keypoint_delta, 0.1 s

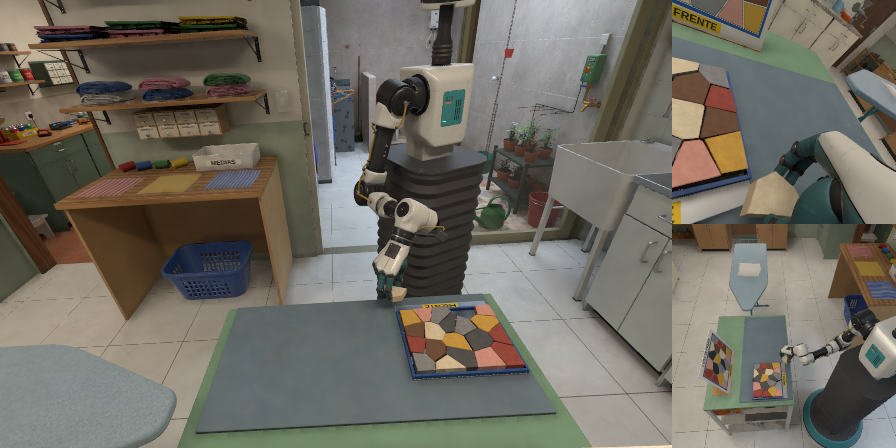R 125 602 664, 0 100 0, -67 0 -74, 37, tips 15 21 124, 24 73 125, 6 71 125, -10 43 56, -22 42 51. Base. Camera 674, -3 49 87, 100 6 0

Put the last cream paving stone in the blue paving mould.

R500500500490500489510500511t501512498i499493499m500495498r500500500l500500500 B501500540
